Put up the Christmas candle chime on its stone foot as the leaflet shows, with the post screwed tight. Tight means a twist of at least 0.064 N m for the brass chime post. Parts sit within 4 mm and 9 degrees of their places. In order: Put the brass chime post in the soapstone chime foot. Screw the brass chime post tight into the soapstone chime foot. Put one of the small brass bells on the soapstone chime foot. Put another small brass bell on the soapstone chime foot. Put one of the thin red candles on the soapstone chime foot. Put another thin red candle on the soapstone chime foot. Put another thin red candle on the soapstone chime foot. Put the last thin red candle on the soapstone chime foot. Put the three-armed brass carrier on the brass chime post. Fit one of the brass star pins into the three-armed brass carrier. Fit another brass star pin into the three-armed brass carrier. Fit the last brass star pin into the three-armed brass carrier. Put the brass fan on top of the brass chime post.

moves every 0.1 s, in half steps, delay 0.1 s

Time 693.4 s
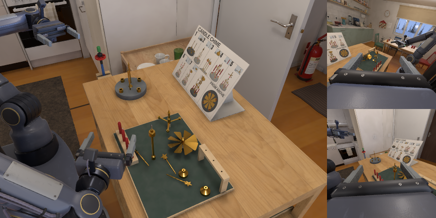C542 R463638372512510599599498488110e396582321 L406616475574509434435487425110e311604456

hold
R501494499 L501494499
R501482499e500482500 L501480499e500482500
R499466499e500464500 L499464499e500464500
R499454499e497456500 L499454499e500456500
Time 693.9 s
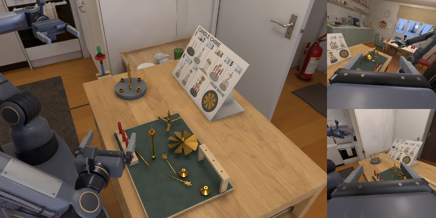C542 R463635372512510599599498488110e396581321 L406613475574509434435487425110e311602456

R500450500e493460502 L501452499e501458499
R501452499e496460502 L501452499e501458499
R501458499e500460500 L500458500e500460500
R501460499e500460500 L500460500e500460500
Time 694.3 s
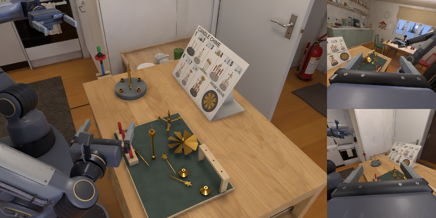C542 R463623372512510599599498488110e394570322 L406601475575509434435487425110e311591456

R500466500e504460498 L500466497e499462501
R499480499e511464497 L500478497e499468501
hold
R501500499 L501500499
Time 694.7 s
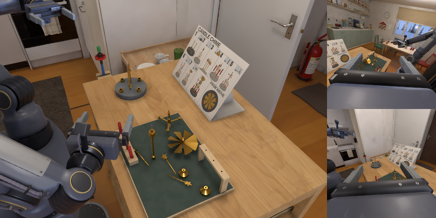C542 R463619372512510599599498488110e396563321 L406597475574509434435486425110e311584456

hold
hold
hold
B500503500
B500511499
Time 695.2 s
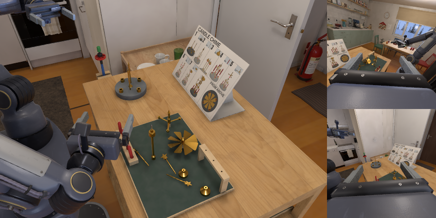C542 R463619372512510599599498488110e396563321 L406597475574509434435487425110e311584456

B499522498
B499533497
B499542496
B499549496
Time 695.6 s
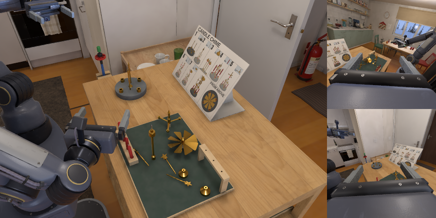C542 R459619379513510599599498487110e391563329 L403597482574509433435487425110e307584464

B498556496
B498562495
B499564494
B499567494
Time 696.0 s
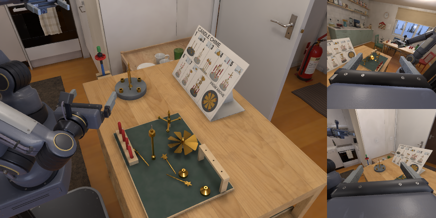C542 R447619400514510598599498486110e379563350 L392597503573509432434487426110e297584486

L500500503 B498564495
B498560495
B499556495
B499555497
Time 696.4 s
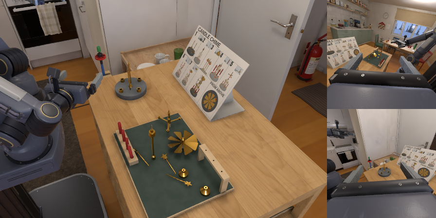C542 R434618422516510598599497484110e365563374 L381596527572508431432487428110e286585512

B499547496
B499537497
B499523498
B500508499
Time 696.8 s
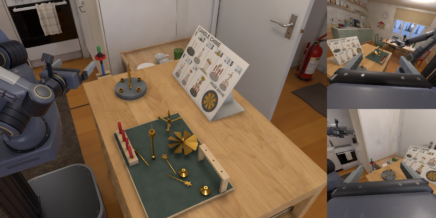C542 R423618443517511598598497483110e348564396 L372596547571508430431487429110e277585536

L509502502
R503498508
Le488500481
R496494516 L495506523
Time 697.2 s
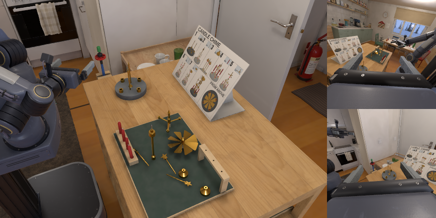C542 R425619440517510598598498483110e348564396 L373596545571510430431487429110e278585537

hold
R503496508 L501506520
L499508521497496500500
hold
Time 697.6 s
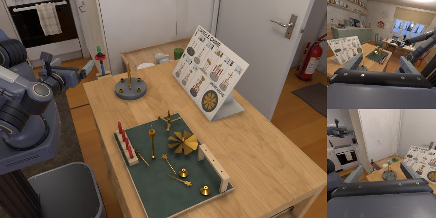C542 R424619441517510598598498483110e348564395 L373596546570509430431488429110e277586537

R502496510 L497510521
R498500509500500500500 L498504514499500499500e485504481
R497500506499500499500
R506502503497498494500
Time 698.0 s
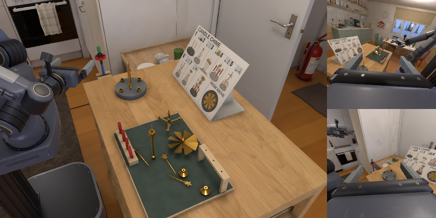C542 R424619441517511598598498483110e347565396 L373596546570509429430488429110e276588538

R518506495493494490500
R529514486488492484500e590488464
R539526479482488478500e600492456
R548540474475484474500e614494461
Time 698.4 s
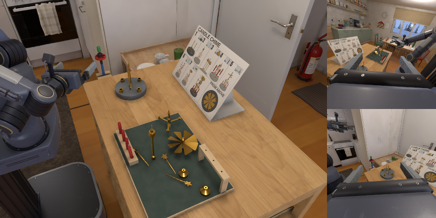C542 R428622437514516598598487488110e355564390 L373596546570509429430488429110e276588538

R558552469469480469500e628496470
R565564465462476465500e637500481
R569578460456470462500
R575588457449462461500
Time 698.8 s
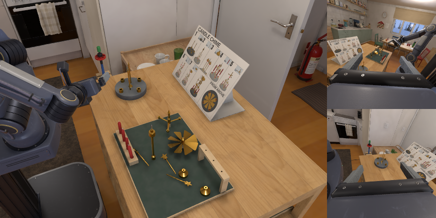C542 R440633430506535594594466507110e369564386 L373596546570509429430488429110e276588538

R577588454446456461500e650516529
R580584451442450460500e645520549
R581572450436444460500e633524571
R584556450435440462500e624528581
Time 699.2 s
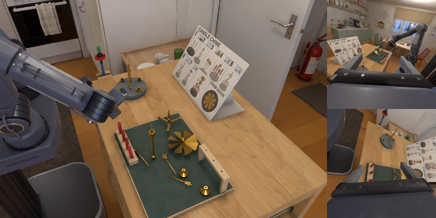C542 R457652418494568573570451551110e392565390 L373596546570509429430488429110e276588538

R580532457441440467500e605530583
R576512464444442473500e591534584
R571498476448448477500e575536575
R565486486454454479500e564534564
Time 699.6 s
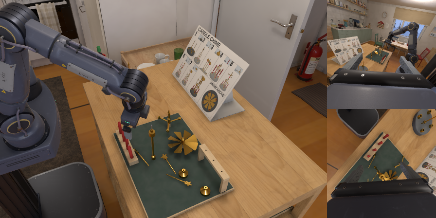C542 R476660407491595531525472593110e407568408 L373596546570509429430488429110e276588538

R551480492465464484500e553532546
R534482499475474488500e546528524
R514490502486486495500 L498504514
R502498504
